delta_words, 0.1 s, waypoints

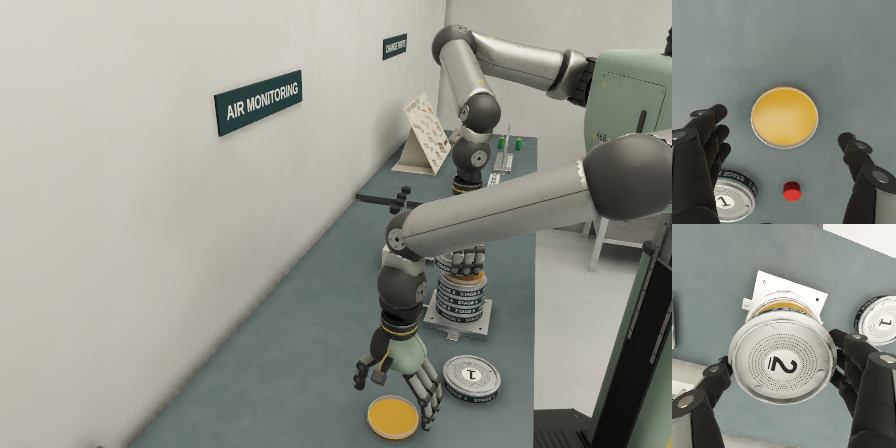R 270 513 909, 0 100 -1, 1 -1 -100, 102, tips 0 -62 145, 23 53 147, 0 58 147, -23 53 147. L 97 624 606, 0 100 0, -86 0 52, 117, tips 0 69 145, 23 -67 147, 0 -67 147, -23 -67 147. Base. Camera 681, 0 43 90, 100 1 0

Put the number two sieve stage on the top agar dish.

R right 10 down 10 tipaway 0 close 15t500522501i500488500m500485501r500489500 L right 0 open 1t500500500i500499500m500499500r500500500 B500500500
